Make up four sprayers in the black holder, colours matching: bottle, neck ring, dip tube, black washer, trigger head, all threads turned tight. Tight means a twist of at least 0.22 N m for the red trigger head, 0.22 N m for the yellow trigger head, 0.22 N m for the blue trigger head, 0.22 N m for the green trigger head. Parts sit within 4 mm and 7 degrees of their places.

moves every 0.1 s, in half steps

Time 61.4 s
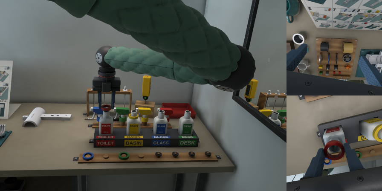C521 R467606485500600500599500511041e556534396 L260572515500600500600500491110e210521398

R502522496
R502526496
R500530497
R502528499
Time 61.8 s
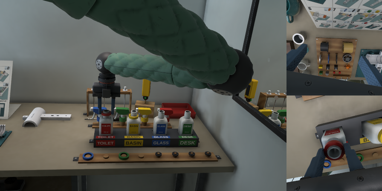C521 R468613485500600500599500510041e555536395 L260572515500600500600500491110e210521398

R502520499
R503512498500500500513
R502506496
hold
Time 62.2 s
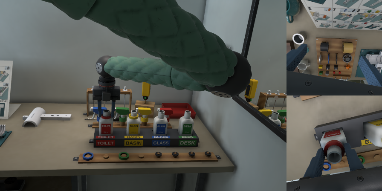C521 R468615485500600500599500511053e554537395 L260572515500600500600500491110e210521398

hold
hold
hold
R502482499
R500464497
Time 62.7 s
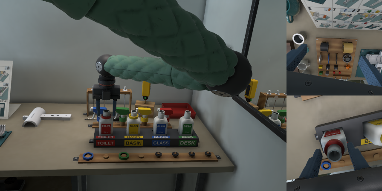C521 R468614485500600500599500511054e554537395 L260572515500600500600500491110e210521398

R500444490
R493438478e509478506
R483466450e509488496
R473506423
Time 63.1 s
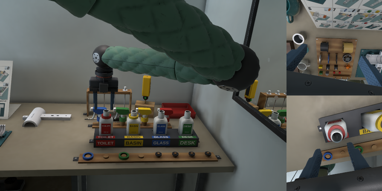C521 R466604480500600500599500510054e558533394 L260572515500600500600500491110e210521398

R469538414
R470556418
R471570420
R474574427
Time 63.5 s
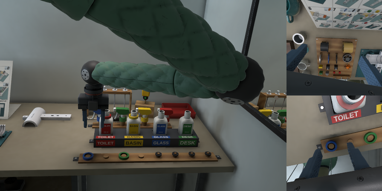C521 R458618460500600500599500511054e558539386 L260572515500600500600500491110e211521398

R479578438
R483576450e485532489
R490558470
R497540485
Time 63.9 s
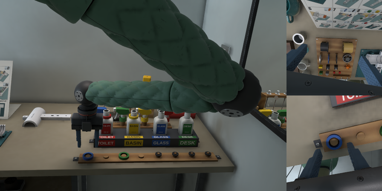C521 R455633451500600500599500510054e556545382 L260572515500600500600500491110e211521398

R501524494
R500514497
R502506499
R503502498
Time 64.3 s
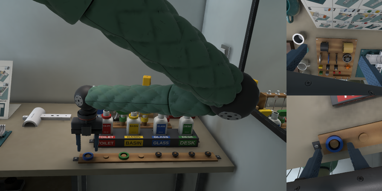C521 R455636451500600500599500510054e555547382 L260572515500600500600500491110e211521398

R503500498
hold
hold
R502508499
R502520499
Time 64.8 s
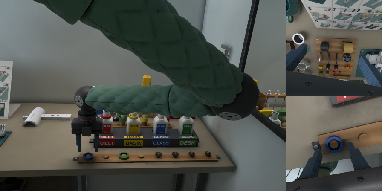C521 R455636451500600500599500510054e555547382 L260572515500600500600500491110e211521398

R502530499
R500530500
R499522498
R500510497
